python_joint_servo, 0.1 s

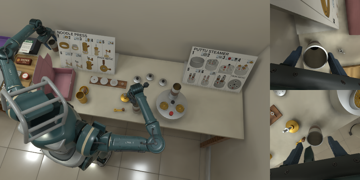R joints 115 72 -111 121 -82 89 -128, 373 -312 184, 0 0 -100, -8 -100 0, 72. L joints 104 53 -123 55 -59 77 81, 542 455 123, 1 -20 -98, -100 7 -2, 72. Torso joints 396. Base. Camera 0 -483 1395, 34 16 -93, 42 -91 0
right.servo_j([2.011, 1.261, -1.930, 2.105, -1.424, 1.560, -2.238])
right.gripper.move(0.072)
left.servo_j([1.809, 0.920, -2.148, 0.961, -1.021, 1.350, 1.417])
left.gripper.move(0.072)
torso.move(0.396)
base.move(0.000, 0.000, 0.000)

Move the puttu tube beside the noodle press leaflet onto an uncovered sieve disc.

right.servo_j([1.944, 1.263, -1.956, 2.114, -1.488, 1.492, -2.232])
